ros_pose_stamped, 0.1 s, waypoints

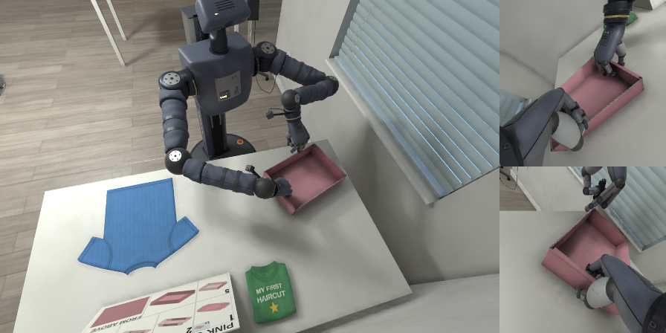R 590 -47 804, 0 0 -100, -8 100 0, 5, tips 16 39 123, 21 58 125, 4 59 124, -13 58 121, -28 57 109. L 482 106 881, 2 0 -100, -100 9 -2, 0, tips 23 -47 81, 17 -51 125, 6 -43 78, -10 -40 67, -24 -38 62. Base. Camera 856 -403 1677, -42 32 -85, 54 84 5
right_pose: {position: {x: 0.5901, y: -0.0471, z: 0.8036}, orientation: {x: -0.039, y: 0.999, z: 0.000, w: 0.000}}
right_gripper: {position: 0.0047}
right_thumb: {thumb_x: 0.0156, thumb_y: 0.0389, thumb_z: 0.1227}
right_index: {index_x: 0.0207, index_y: 0.0585, index_z: 0.1251}
right_middle: {middle_x: 0.0040, middle_y: 0.0587, middle_z: 0.1240}
right_ring: {ring_x: -0.0127, ring_y: 0.0584, ring_z: 0.1206}
right_little: {little_x: -0.0276, little_y: 0.0567, little_z: 0.1090}
left_pose: {position: {x: 0.4816, y: 0.1057, z: 0.8808}, orientation: {x: -0.674, y: 0.738, z: -0.006, w: 0.006}}
left_gripper: {position: 0.0000}
left_thumb: {thumb_x: 0.0233, thumb_y: -0.0466, thumb_z: 0.0813}
left_index: {index_x: 0.0168, index_y: -0.0513, index_z: 0.1254}
left_middle: {middle_x: 0.0057, middle_y: -0.0432, middle_z: 0.0776}
left_ring: {ring_x: -0.0098, ring_y: -0.0400, ring_z: 0.0674}
left_little: {little_x: -0.0236, little_y: -0.0383, little_z: 0.0620}
base: {forward: 0.0000, left: 0.0000, turn_left: 0.000}

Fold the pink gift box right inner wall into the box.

right_pose: {position: {x: 0.5898, y: -0.0476, z: 0.8006}, orientation: {x: -0.039, y: 0.999, z: 0.002, w: -0.003}}
right_gripper: {position: 0.0000}
right_thumb: {thumb_x: 0.0169, thumb_y: 0.0510, thumb_z: 0.1177}
right_index: {index_x: 0.0203, index_y: 0.0485, index_z: 0.1217}
right_middle: {middle_x: 0.0044, middle_y: 0.0556, middle_z: 0.1231}
right_ring: {ring_x: -0.0127, ring_y: 0.0581, ring_z: 0.1205}
right_little: {little_x: -0.0273, little_y: 0.0563, little_z: 0.1089}
left_pose: {position: {x: 0.4822, y: 0.1049, z: 0.8806}, orientation: {x: -0.674, y: 0.738, z: -0.003, w: 0.005}}
left_thumb: {thumb_x: 0.0208, thumb_y: -0.0441, thumb_z: 0.0800}
left_index: {index_x: 0.0176, index_y: -0.0481, index_z: 0.1241}
left_middle: {middle_x: 0.0057, middle_y: -0.0431, middle_z: 0.0750}
left_ring: {ring_x: -0.0101, ring_y: -0.0402, ring_z: 0.0659}
left_little: {little_x: -0.0219, little_y: -0.0383, little_z: 0.0597}
base: {forward: 0.0001, left: 0.0000, turn_left: 0.001}
